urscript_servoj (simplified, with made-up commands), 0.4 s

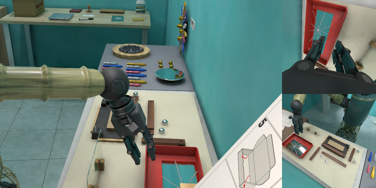R joints 139 44 39 88 -68 -60 -59, 879 -390 151, 38 0 -92, -92 1 -38, 34. Torso joints 407. Base. Camera 867 -1093 694, 0 89 -45, 100 2 3
servoj([2.4207, 0.7757, 0.6798, 1.5439, -1.1881, -1.0527, -1.0368])
rq_move(177)
set_torso([0.407])
set_base([0.000, 0.000, 0.0000])

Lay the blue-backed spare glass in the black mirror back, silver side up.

servoj([2.5205, 0.8400, 0.6555, 1.5920, -1.0592, -1.3366, -1.1079])
rq_move(173)
set_torso([0.408])
set_base([0.000, 0.000, 0.0004])
